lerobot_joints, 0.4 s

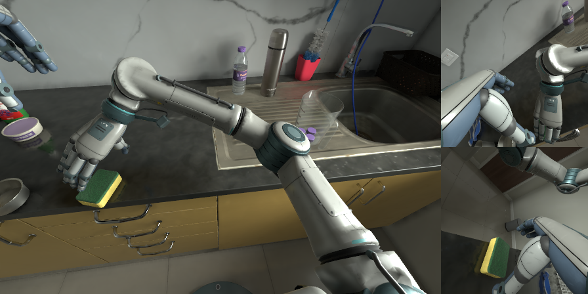R joints 92 5 110 73 -29 -93 -53, 444 196 99, 14 37 -92, -80 59 11, 93, tips 15 -17 118, 21 110 115, 4 112 119, -13 112 115, -28 108 94. L joints 151 54 81 98 -33 -122 86, 446 203 317, 0 0 -100, -100 0 0, 93, tips 15 10 122, 21 -103 119, 4 -105 123, -13 -106 119, -28 -102 98. Torso joints 639. Camera 128 -18 445, 67 -15 -73, -23 -97 0
{"right_j1.pos": 91.6, "right_j2.pos": 5.4, "right_j3.pos": 109.6, "right_j4.pos": 73.1, "right_j5.pos": -29.2, "right_j6.pos": -93.1, "right_j7.pos": -52.6, "right_grip.pos": 100, "right_thumb_x.pos": 15.1, "right_thumb_y.pos": -16.8, "right_thumb_z.pos": 118.3, "right_index_x.pos": 21.3, "right_index_y.pos": 110.5, "right_index_z.pos": 115.3, "right_middle_x.pos": 3.9, "right_middle_y.pos": 112.1, "right_middle_z.pos": 119.1, "right_ring_x.pos": -12.6, "right_ring_y.pos": 112.5, "right_ring_z.pos": 115.2, "right_little_x.pos": -28.4, "right_little_y.pos": 108.5, "right_little_z.pos": 93.6, "left_j1.pos": 151.0, "left_j2.pos": 54.5, "left_j3.pos": 80.9, "left_j4.pos": 98.1, "left_j5.pos": -32.8, "left_j6.pos": -121.9, "left_j7.pos": 85.6, "left_grip.pos": 100, "left_thumb_x.pos": 15.0, "left_thumb_y.pos": 9.7, "left_thumb_z.pos": 122.0, "left_index_x.pos": 21.3, "left_index_y.pos": -103.4, "left_index_z.pos": 119.1, "left_middle_x.pos": 4.0, "left_middle_y.pos": -104.9, "left_middle_z.pos": 122.9, "left_ring_x.pos": -12.6, "left_ring_y.pos": -105.6, "left_ring_z.pos": 119.4, "left_little_x.pos": -28.3, "left_little_y.pos": -101.5, "left_little_z.pos": 98.4, "t1.pos": 638.9}

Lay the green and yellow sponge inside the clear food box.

{"right_j1.pos": 91.5, "right_j2.pos": -4.1, "right_j3.pos": 108.8, "right_j4.pos": 60.9, "right_j5.pos": -24.4, "right_j6.pos": -102.3, "right_j7.pos": -62.3, "right_grip.pos": 100, "right_thumb_x.pos": 15.0, "right_thumb_y.pos": -17.4, "right_thumb_z.pos": 118.5, "right_index_x.pos": 21.2, "right_index_y.pos": 110.4, "right_index_z.pos": 115.3, "right_middle_x.pos": 3.9, "right_middle_y.pos": 111.7, "right_middle_z.pos": 119.2, "right_ring_x.pos": -12.7, "right_ring_y.pos": 113.1, "right_ring_z.pos": 115.1, "right_little_x.pos": -28.4, "right_little_y.pos": 108.7, "right_little_z.pos": 93.9, "left_j1.pos": 151.0, "left_j2.pos": 54.5, "left_j3.pos": 80.9, "left_j4.pos": 98.1, "left_j5.pos": -32.8, "left_j6.pos": -121.9, "left_j7.pos": 85.6, "left_grip.pos": 100, "left_thumb_x.pos": 15.0, "left_thumb_y.pos": 9.7, "left_thumb_z.pos": 122.0, "left_index_x.pos": 21.3, "left_index_y.pos": -103.4, "left_index_z.pos": 119.1, "left_middle_x.pos": 4.0, "left_middle_y.pos": -104.9, "left_middle_z.pos": 122.9, "left_ring_x.pos": -12.6, "left_ring_y.pos": -105.6, "left_ring_z.pos": 119.4, "left_little_x.pos": -28.3, "left_little_y.pos": -101.5, "left_little_z.pos": 98.4, "t1.pos": 638.9}
